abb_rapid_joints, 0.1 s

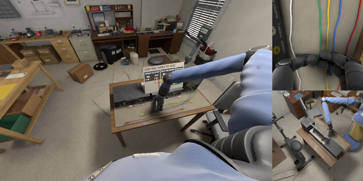R joints 90 58 -124 120 -54 -13 -33, 558 -323 15, 0 12 -99, -100 1 0, 6, tips 0 -14 159, 15 16 159, -15 13 161. Torso joints 780. Base. Camera 132 -26 814, 65 -15 -75, -23 -97 0
MoveAbsJ [90.1,58.1,-123.8,120.0,-54.0,-12.5,-33.2], vmax, fine, tool0;
g_MoveTo 5.9;
Set_thumb [0.0,-14.0,158.5];
Set_index [15.2,16.0,159.2];
Set_middle [-15.2,12.8,160.8];
Set_torso [780.2];
Set_base [0.0,0.0,0.0];

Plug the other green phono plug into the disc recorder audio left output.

MoveAbsJ [90.4,58.2,-123.7,120.3,-54.3,-12.4,-33.0], vmax, fine, tool0;
g_MoveTo 0.0;
Set_thumb [0.0,-5.5,153.0];
Set_index [15.2,10.0,156.2];
Set_middle [-15.2,3.8,155.8];
